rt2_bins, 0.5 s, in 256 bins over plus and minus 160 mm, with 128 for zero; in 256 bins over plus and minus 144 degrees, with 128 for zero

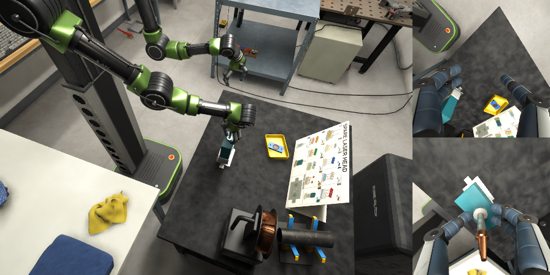R 603 -3 191, 5 -1 -100, 83 -55 5, 33, tips 0 -26 146, 12 24 147, -12 24 147. L 525 320 254, 0 -1 -100, 74 68 -1, 70, tips 0 44 145, 12 -43 147, -12 -43 147. Base. Camera 664 -604 1054, -16 53 -83, 94 34 4

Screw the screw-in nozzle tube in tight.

0 128 128 128 126 127 184 189 128 128 128 128 128 128 128 128 128 128 128 128 128 128 128 113 128 128 128 128 128 128 128 128 128 128 128 128
